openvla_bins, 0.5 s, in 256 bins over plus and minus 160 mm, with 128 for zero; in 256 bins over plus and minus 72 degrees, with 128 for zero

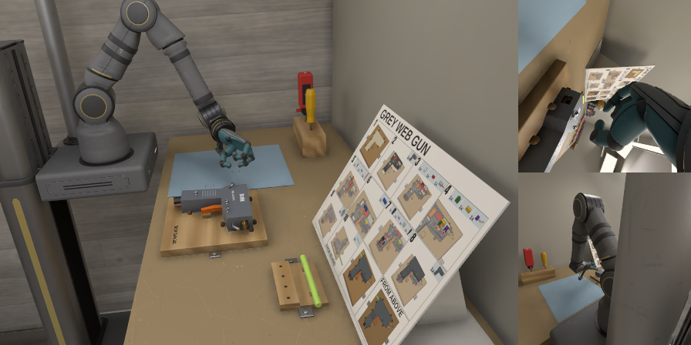R -62 -13 1086, -19 77 -61, 93 -6 -36, 9, tips 14 24 90, 15 54 92, 6 37 62. Base. Camera 535, -6 -91 -42

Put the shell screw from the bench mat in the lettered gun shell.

129 142 133 128 128 128 28 128 128 128 128 128 128 128 128 128 128 128 128
